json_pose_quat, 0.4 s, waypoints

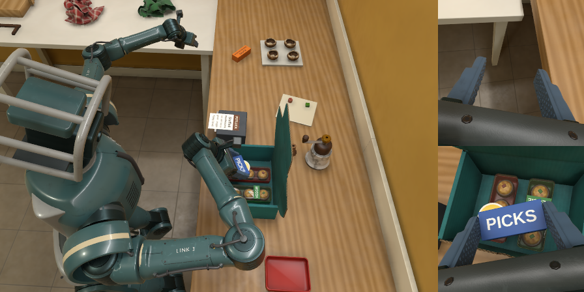R 460 -15 159, 65 0 -76, 0 -100 1, 74. L 495 688 106, 43 49 -76, 76 -65 1, 59. Base. Camera 202 -534 1054, 20 55 -81, 94 -33 1
{"right": {"position": [0.460, -0.015, 0.159], "rotation": [0.003, 0.938, 0.001, 0.346], "gripper": 0.074}, "left": {"position": [0.495, 0.688, 0.106], "rotation": [0.140, -0.850, -0.397, -0.316], "gripper": 0.059}, "base": [0.000, 0.000, 0.000]}

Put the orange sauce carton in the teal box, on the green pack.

{"right": {"position": [0.460, -0.014, 0.159], "gripper": 0.071}, "left": {"position": [0.495, 0.689, 0.105]}, "base": [-0.004, 0.040, -0.080]}
